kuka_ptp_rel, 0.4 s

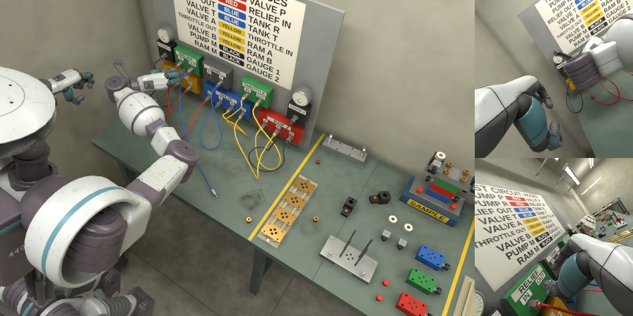R joints 76 -10 -80 70 -36 -115 156, 794 212 1045, 97 -7 -25, 0 -96 28, 16, tips 21 33 153, 23 83 155, 9 55 93. L joints -3 34 33 137 43 -60 7, 518 459 1006, 43 0 -90, -90 0 -43, 19, tips 24 -30 133, 25 -86 135, 9 -55 92. Torso joints 500. Base. Camera -65 -650 2067, 50 32 -80, 56 -83 2

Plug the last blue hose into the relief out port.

R: PTP_REL {A1 0.10, A2 -0.18, A3 -1.10, A4 -0.83, A5 -1.92, A6 -0.18, A7 -1.28}
R: GRIP(16.2)
L: PTP_REL {A1 0.04, A2 0.05, A3 0.08, A4 0.01, A5 0.08, A6 -0.01, A7 0.02}
L: GRIP(19.1)
